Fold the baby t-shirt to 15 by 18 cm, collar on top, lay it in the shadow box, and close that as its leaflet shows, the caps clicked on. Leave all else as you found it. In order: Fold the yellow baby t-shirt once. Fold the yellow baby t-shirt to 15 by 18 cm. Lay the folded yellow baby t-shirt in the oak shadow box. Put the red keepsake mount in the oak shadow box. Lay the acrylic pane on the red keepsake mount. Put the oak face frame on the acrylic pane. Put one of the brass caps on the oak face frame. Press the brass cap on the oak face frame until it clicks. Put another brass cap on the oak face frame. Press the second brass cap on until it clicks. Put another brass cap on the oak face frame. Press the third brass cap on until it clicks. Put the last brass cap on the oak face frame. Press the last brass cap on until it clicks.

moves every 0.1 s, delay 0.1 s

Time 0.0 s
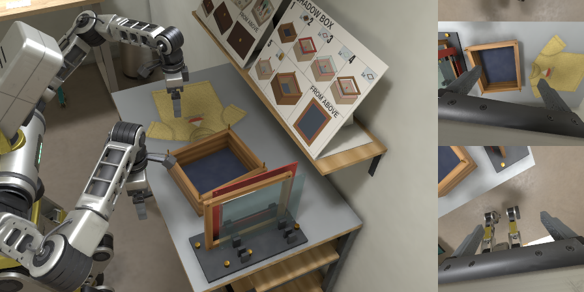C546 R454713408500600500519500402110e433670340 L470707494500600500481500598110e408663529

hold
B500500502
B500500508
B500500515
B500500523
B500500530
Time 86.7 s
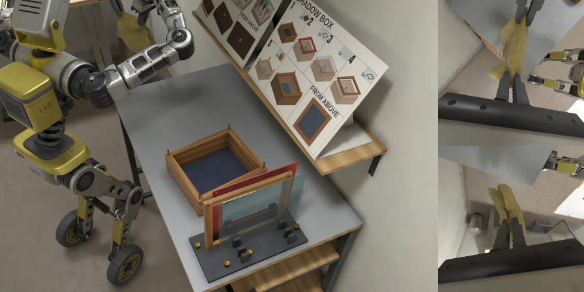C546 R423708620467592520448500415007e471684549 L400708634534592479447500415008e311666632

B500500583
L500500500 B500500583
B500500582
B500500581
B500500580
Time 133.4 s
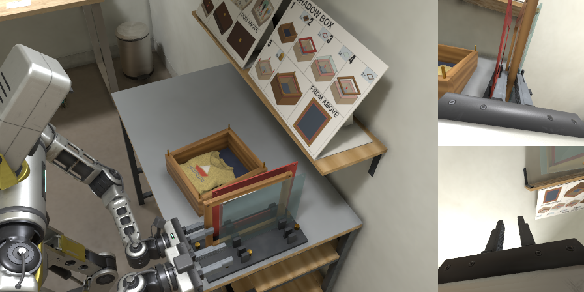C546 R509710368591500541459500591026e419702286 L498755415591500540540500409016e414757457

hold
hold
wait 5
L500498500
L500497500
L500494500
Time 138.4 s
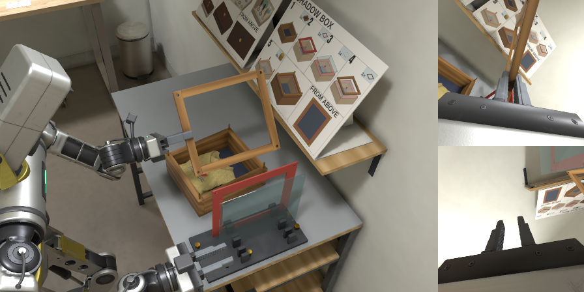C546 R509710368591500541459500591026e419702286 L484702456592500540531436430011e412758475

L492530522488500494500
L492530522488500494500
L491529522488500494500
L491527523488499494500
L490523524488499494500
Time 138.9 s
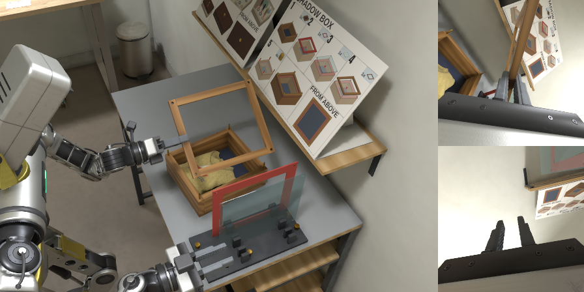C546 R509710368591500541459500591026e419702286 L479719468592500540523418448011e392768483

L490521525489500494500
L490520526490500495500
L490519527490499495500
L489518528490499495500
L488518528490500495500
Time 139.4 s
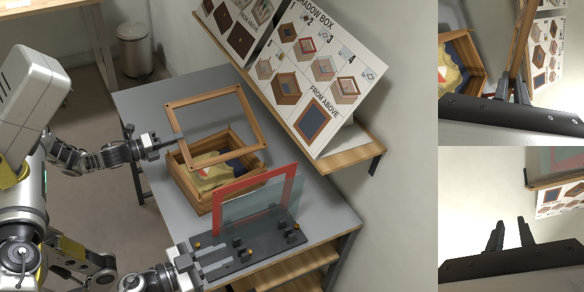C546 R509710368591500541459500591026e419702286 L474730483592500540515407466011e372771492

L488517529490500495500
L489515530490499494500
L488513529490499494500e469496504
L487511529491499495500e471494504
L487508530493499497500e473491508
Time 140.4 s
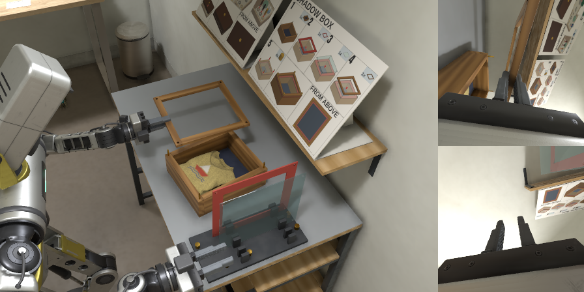C546 R509710368591500541459500591026e419702286 L460741516592500540503400493011e341760503

L484504531498499498500e479488503
L484503531498500498500e480488502
L483503531498500499500e481489502
L483502530498499499500e484489501
L485501527498499498500e487491500
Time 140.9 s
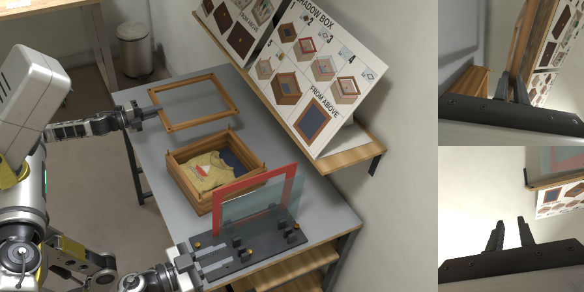C546 R509710368591500541459500591026e419702286 L451744534592501540501400498011e330753506

L488500523e490493499
L491500517499499499500e493495499
L493499512e496498499
Le498501499
hold
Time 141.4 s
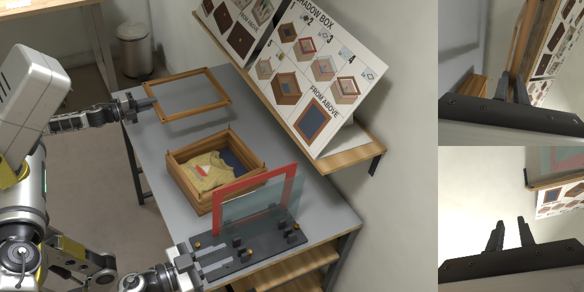C546 R509710368591500540460500591026e419702286 L447744542591500541500400500011e326749507

hold
R497505504
R495512510
R492518516 L500500500500501499500
R491523520
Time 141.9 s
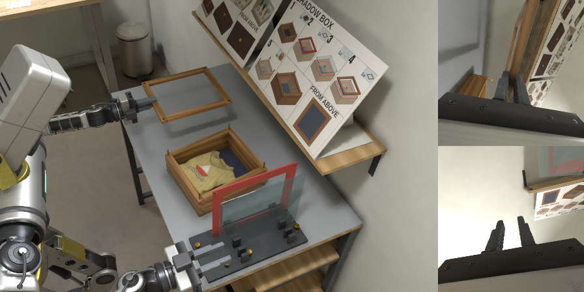C546 R507715372591500540460500591026e423705287 L447744542592500540500400500011e326749507

R490524522
R490524522
R491524523 L500499500
R492523524500500500497
R492522524
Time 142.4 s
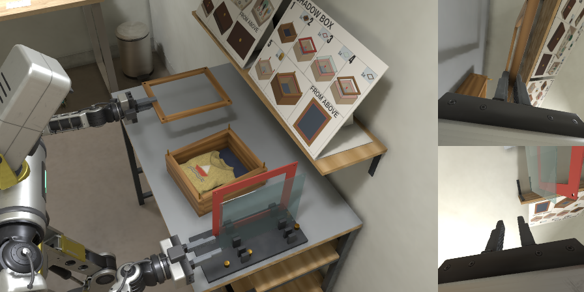C546 R502728385591500540460500591023e433717294 L447744542592500540500400500011e326749507

R492522524
R493521525
R494521525
R494521525
R494520525e511522525
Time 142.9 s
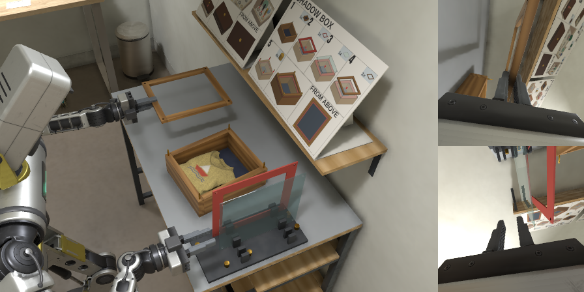C546 R498740399591500540460500591023e441732306 L447744542592500540500400500011e326749507

R494519526e510521526
R494519527500500500500e509521527
R495519528
R497517528
R497515525
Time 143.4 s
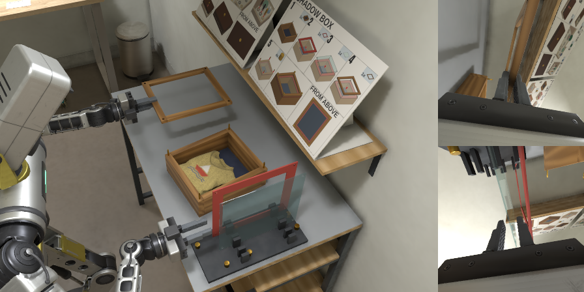C546 R496750414592500540460500592023e446744320 L447744542592500540500400500011e326749507

R498512521
R499509515
R499506510
R499503505
hold
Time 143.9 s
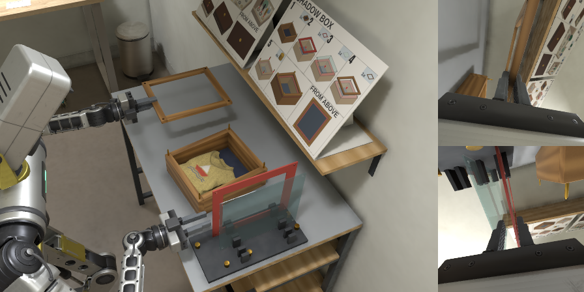C546 R496755422592500540460500592023e447748328 L447744542592500540500400500011e326749507

hold
R502500501500500500497
R504500502500500500496
R507499503501500500500
R509499504
R510500505501500501500
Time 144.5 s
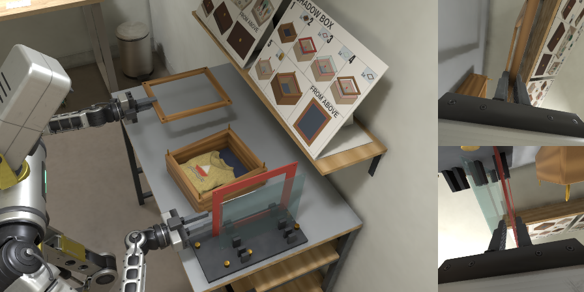C546 R498755423592500540460499592019e447748329 L447744542592500540500400500011e326749507

R509500505501500501497
R508500504
R507500503
R505500502
R503500502
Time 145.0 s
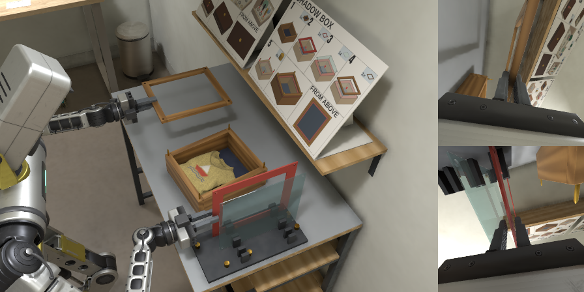C546 R503755425592500540460498592016e449748332 L447744542592500540500400500011e326749507

hold
R500500500501500500500
R500500499501500500493
hold
R500500500
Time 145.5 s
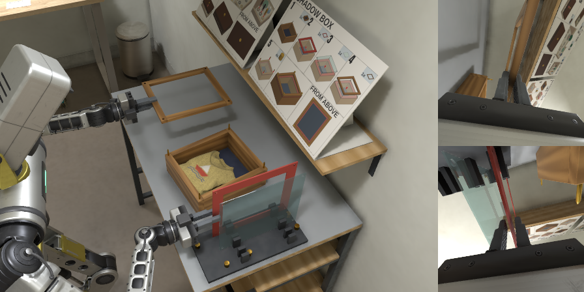C546 R503755426592500540460497592016e449748332 L447744542592500540500400500011e326749507

hold
hold
hold
R500500500500500500491
hold
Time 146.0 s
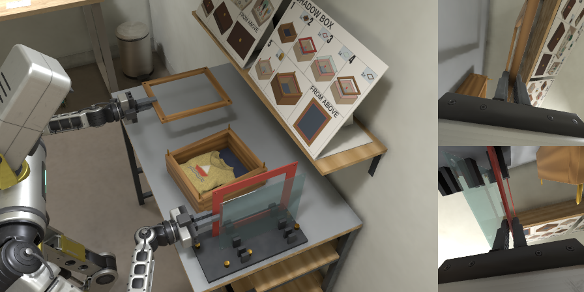C546 R503755426592500540460497592003e449748332 L447744542592500540500400500011e326749507

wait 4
R499498499
R498495499
R496492498
R494491497
R493492496
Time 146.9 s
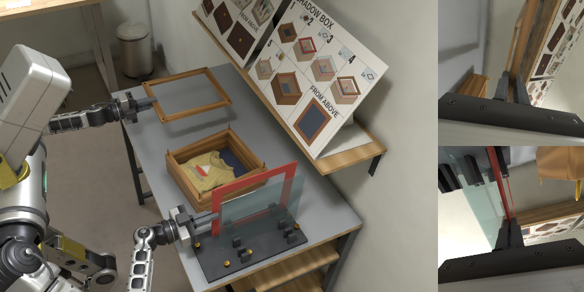C546 R502753425592500540460497592003e449747331 L447744542592500540500400500011e326749507

R492492496
R492491496
R493491496
R496491497
R497491498
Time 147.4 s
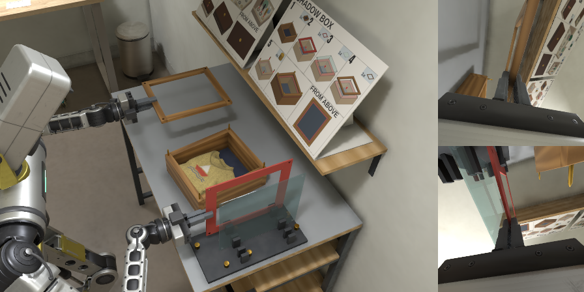C546 R498748423592500540460497591003e448746329 L447744542592500540500400500011e326749507

R498489499
R498488499
R498489499
R499491499e504494500
R500493500
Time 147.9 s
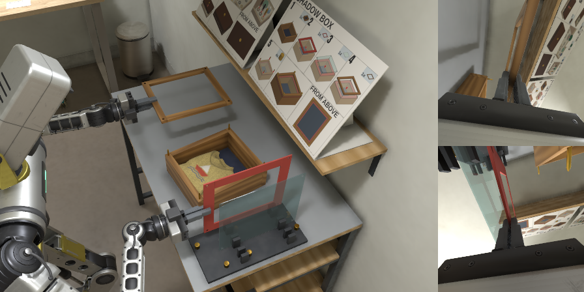C546 R497742422592500540460497592003e450744328 L447744542592500540500400500011e326749507

R500496500
R500498500
hold
hold
R499492502501500500500
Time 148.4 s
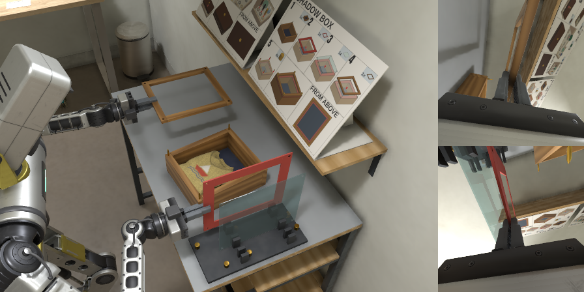C546 R497741422592500540460497592003e450744328 L447744542592500540500400500011e326749507

R497484504503500501500
R495476506504500502500
R494471508505499502500
R493473509506499503500
R493478510507499503500
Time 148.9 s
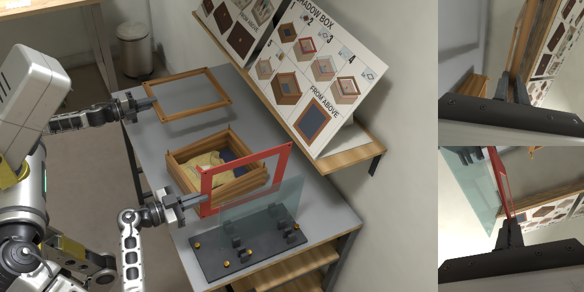C546 R494729426591501541460488591003e454742334 L447744542592500540500400500011e326749507

R493485511508500503500
R493494512509500504500
R492499513511499505500
R492500514512499506500
R491501515513499507500
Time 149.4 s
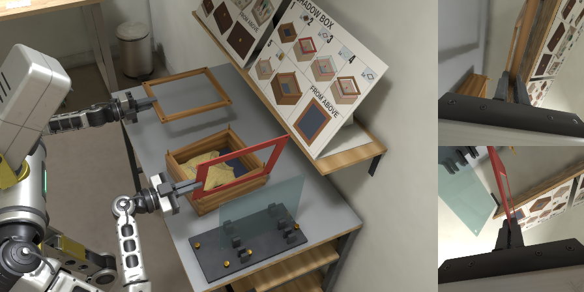C546 R490725433591501542461468586003e454746343 L447744542592500540500400500011e326749507

R491502516513499507500
R491501517513499506500
R490501517513499506500
R490502517513498507500
R491503517512498507500
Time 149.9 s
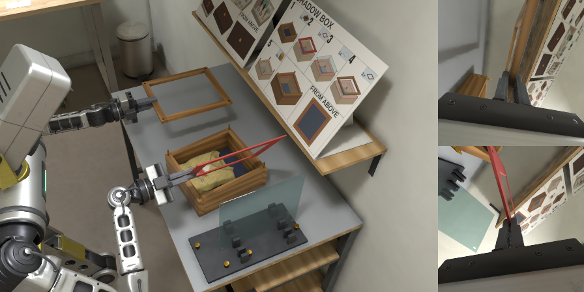C546 R485726443590502544465442574003e450752353 L447744542592500540500400500011e326749507

R492503517512499507500
R493503517513499507500
R493503517513499506500
R494504516513499506500e492506514
R494506516513499507500
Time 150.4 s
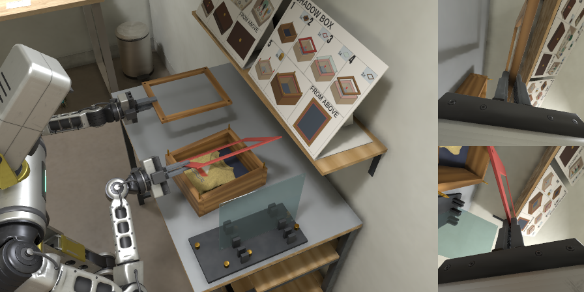C546 R481728452588502547472422556003e445757362 L447744542592500540500400500011e326749507

R494508516513499507500
R494509516513499506500
R495511516512499506500
R495513516512499507500
R494514516513499507500
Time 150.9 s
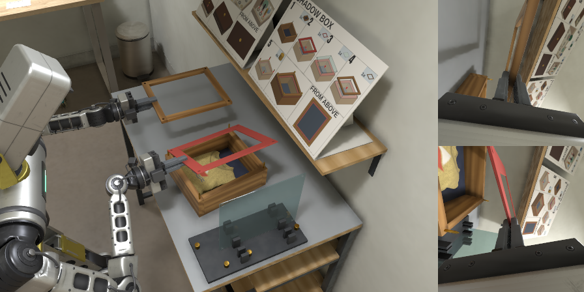C546 R479734461587502549483408535003e438762369 L447744542592500540500400500011e326749507

R495515515513499507500
R495516514513499507500
R496516513513499506500
R497517512512498506500
R497518510510498506500
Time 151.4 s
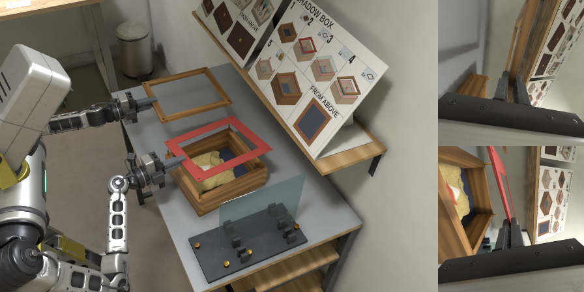C546 R477743469586500551494401510003e430766373 L447744542592500540500400500011e326749507

R498520508508499505500
R498520506506500503500
R499518505
R500514503502500501500
R500510501
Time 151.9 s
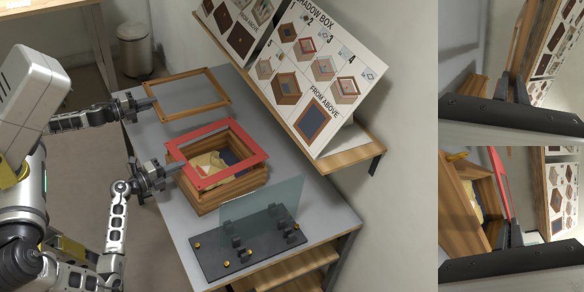C546 R476753473586500551500400500003e426768374 L447744542592500540500400500011e326749507

R500505501
hold
hold
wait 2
R500501500
R500502500
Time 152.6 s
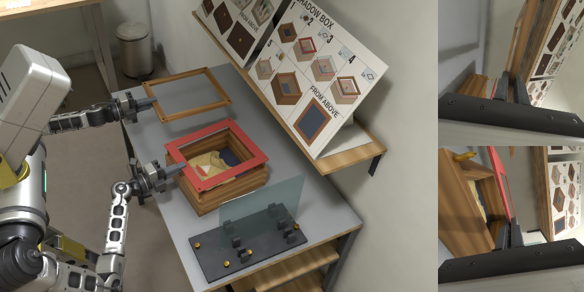C546 R476754473586500551500400500003e426768374 L447744542592500540500400500011e326749507

R499503500
R499504500
R499505500
R500505500
R500504500
